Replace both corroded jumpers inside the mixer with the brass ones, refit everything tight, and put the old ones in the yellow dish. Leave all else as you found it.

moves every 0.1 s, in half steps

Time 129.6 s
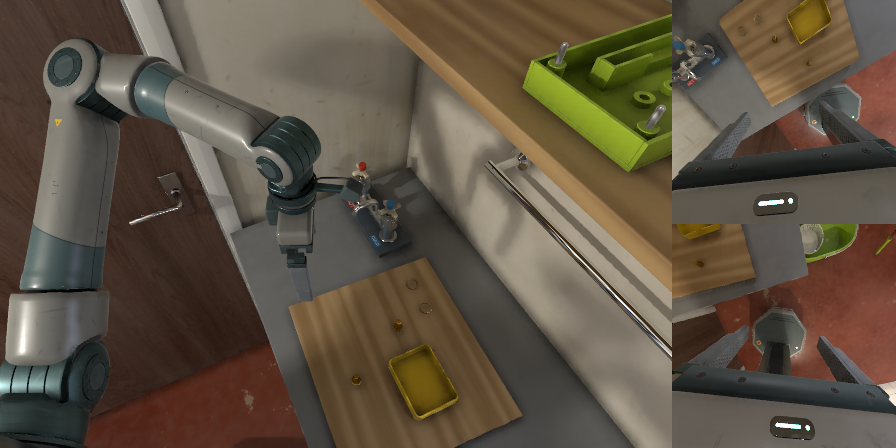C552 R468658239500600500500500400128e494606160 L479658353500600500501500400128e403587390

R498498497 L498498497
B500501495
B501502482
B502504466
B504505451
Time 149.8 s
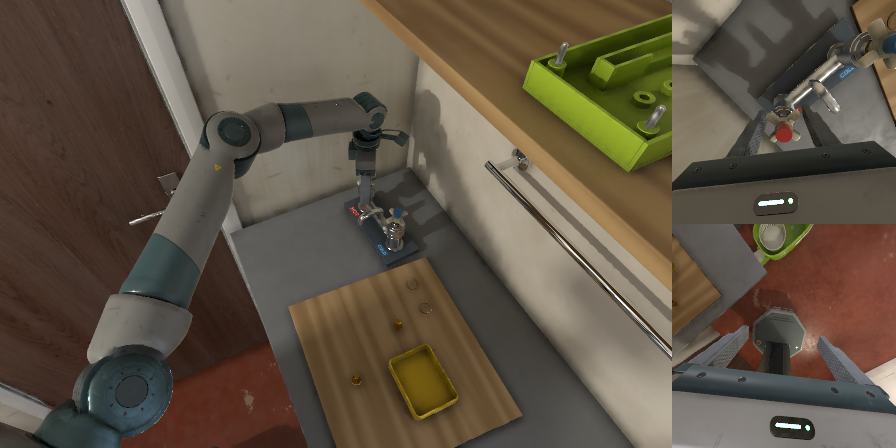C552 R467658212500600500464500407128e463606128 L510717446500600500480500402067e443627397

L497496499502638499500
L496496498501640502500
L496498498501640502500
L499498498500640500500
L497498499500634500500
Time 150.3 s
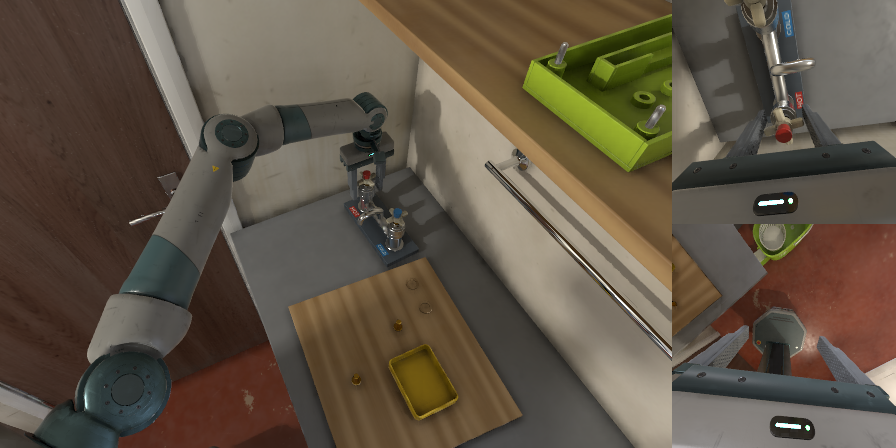C552 R467658212500600500464500407128e463606128 L510717446500600500406500467067e442629397

L497496499500610500500
L496498498500582500500
L497498499500548500500
L497498499
hold
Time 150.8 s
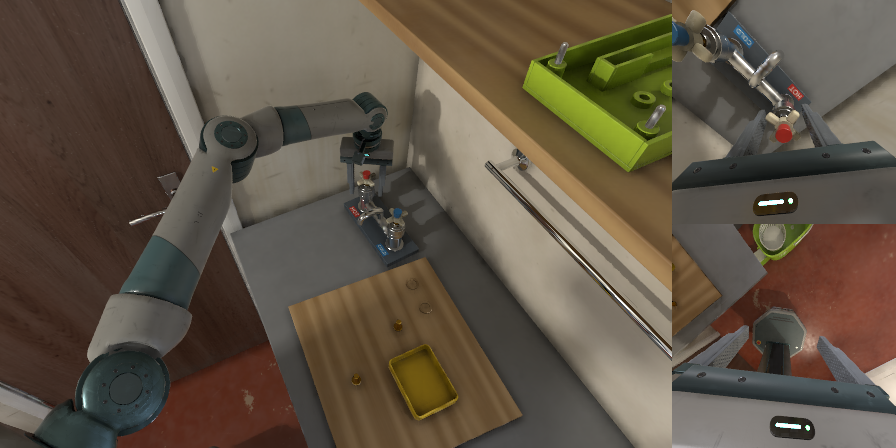C552 R467658212500600500464500407128e463606128 L510717446500600500401500514067e442630398

L497496499500500500460
L497496499500500500460
L499496498500500500460
L496496498502500499490
L496496498500492500490
L496496498500454500490
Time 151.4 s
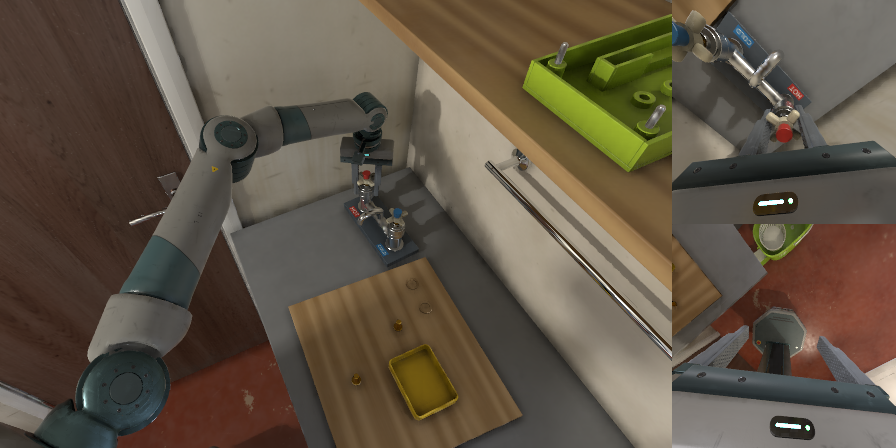C552 R467658212500600500464500407128e463606128 L510717446500600500401500513044e442630398

L496496498500410500500
L496496498500378500500
L496496498502366499500
L496496498502362499500
L497496499502360499500
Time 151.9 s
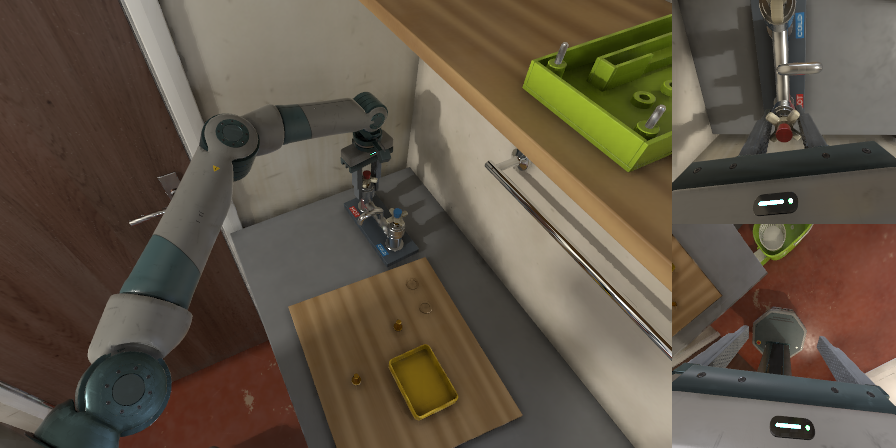C552 R467658212500600500464500407128e463606128 L510717446500600500423500437044e442628397

L497496499502360499500e513486494
L497496499502360499500
L497496499502360499500
L497496499502360499500
L497496499502362499500
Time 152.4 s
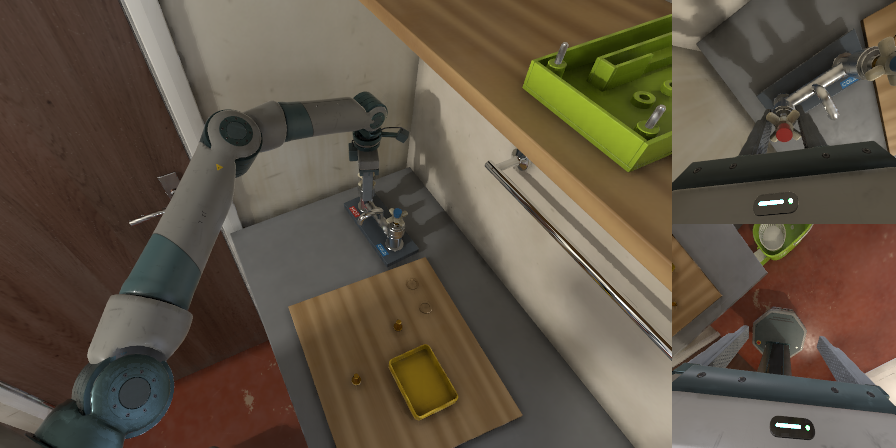C552 R467658212500600500464500407128e463606128 L510716446500600500515500401044e444625397

L497496499502362499500
L497496499502360499500
L497496499502360499500
L497496499500360500500
L497496499500362500500
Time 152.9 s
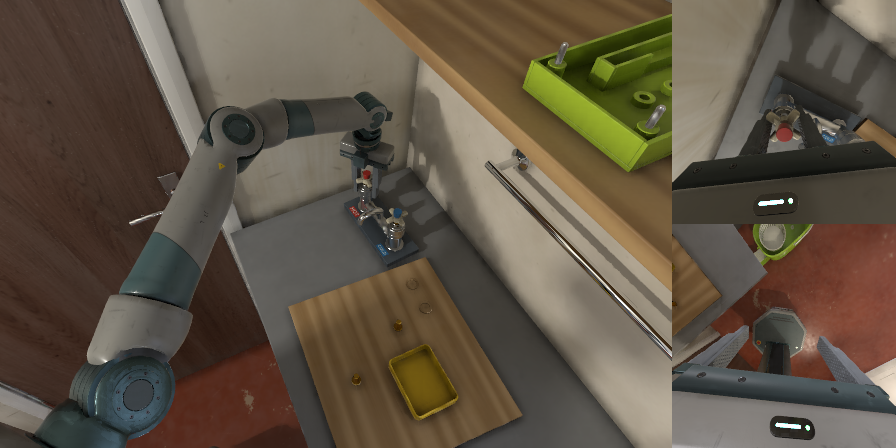C552 R467658212500600500464500407128e463606128 L510716446500600500593500462044e445623396

L497496499501360502500
L497496499501360502500
L497496499500360500500
L497496499500360500500
L497496499500360500500
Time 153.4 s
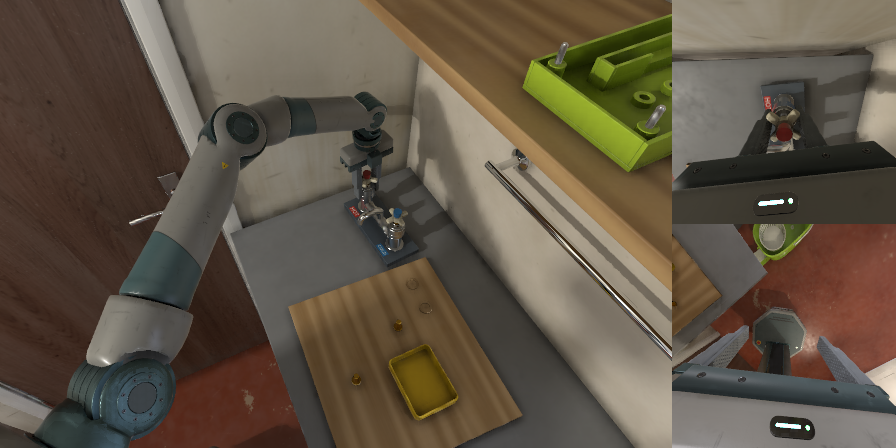C552 R467658212500600500464500407128e463606128 L510716446500600500580500560044e447621395

L497496499500366500500e521488492
L497496499500388500500
L497496499500418500500
L497496499500452500500
hold
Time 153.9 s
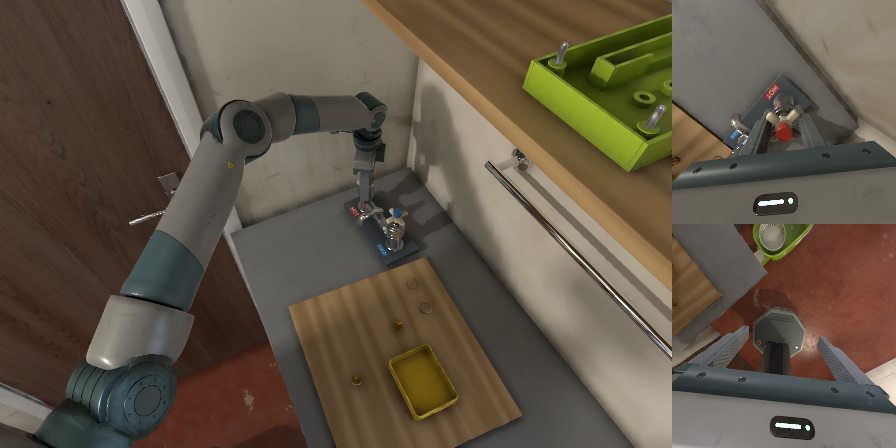C552 R467658212500600500464500407128e463606128 L510716446500600500517500599044e449618394

hold
hold
hold
L496496498500500500523
hold
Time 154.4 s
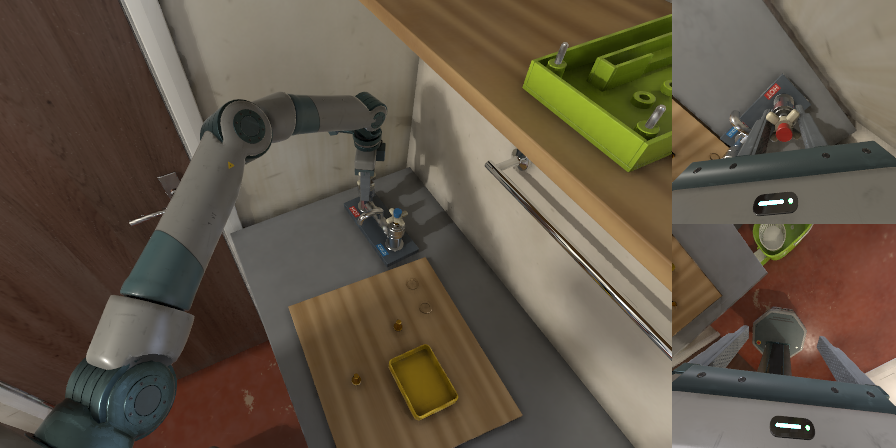C552 R467658212500600500464500407128e463606128 L510716446500600500514500599061e449618393

hold
hold
L497498499500508500500
L497498499500546500500
L497498499500590500500
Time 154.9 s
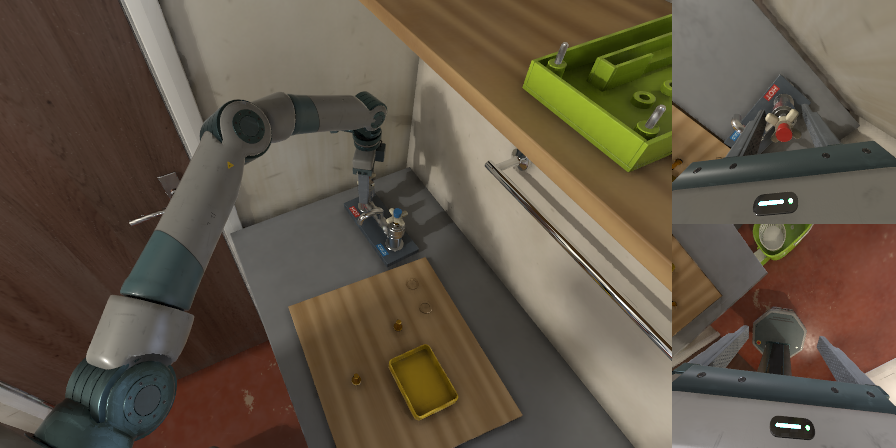C552 R467658212500600500464500407128e463606128 L510716446500600500528500596067e449618394

L498498497500622500500
L498498497500634500500
L496498498500638500500
L497496499500638500500
L497496499501638502500
